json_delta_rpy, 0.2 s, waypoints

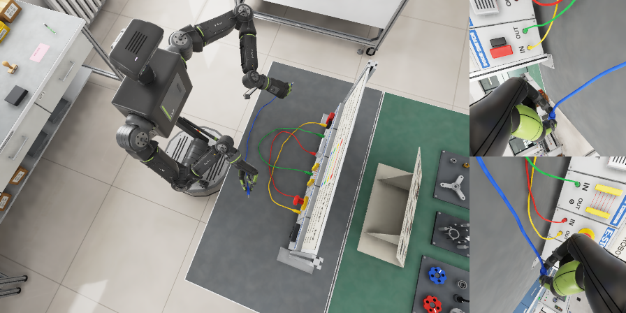R 496 -207 112, 26 -83 -49, 90 39 -18, 0, tips 13 37 124, 16 59 127, 7 45 63, -10 43 56, -22 42 51. L 503 324 112, 32 77 -55, -88 45 12, 1, tips 13 -35 124, 16 -58 126, 7 -45 63, -10 -43 57, -22 -42 51. Base. Camera 605 -412 1290, -17 26 -95, 93 36 -7

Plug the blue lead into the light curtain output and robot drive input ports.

{"right": {"position": {"x": 22.9, "y": -3.7, "z": 7.3}, "rotation": {"roll": -2.7, "pitch": 3.7, "yaw": 6.4}, "thumb": {"thumb_x": 2.1, "thumb_y": 14.6, "thumb_z": -4.8}, "index": {"index_x": 2.0, "index_y": -16.0, "index_z": -6.0}, "middle": {"middle_x": -0.1, "middle_y": -0.3, "middle_z": 0.6}, "ring": {"ring_x": -0.2, "ring_y": 0.3, "ring_z": -0.1}, "little": {"little_x": 0.4, "little_y": 0.0, "little_z": -0.3}}, "left": {"position": {"x": 22.1, "y": -31.0, "z": 6.8}, "rotation": {"roll": 1.9, "pitch": 2.3, "yaw": -6.5}, "grip": 0.00, "thumb": {"thumb_x": 2.0, "thumb_y": -14.0, "thumb_z": -5.0}, "index": {"index_x": 2.0, "index_y": 14.0, "index_z": -5.0}, "middle": {"middle_x": 0.0, "middle_y": 0.0, "middle_z": -0.9}, "ring": {"ring_x": 0.0, "ring_y": -0.7, "ring_z": -0.9}, "little": {"little_x": 0.4, "little_y": 0.0, "little_z": -0.1}}}
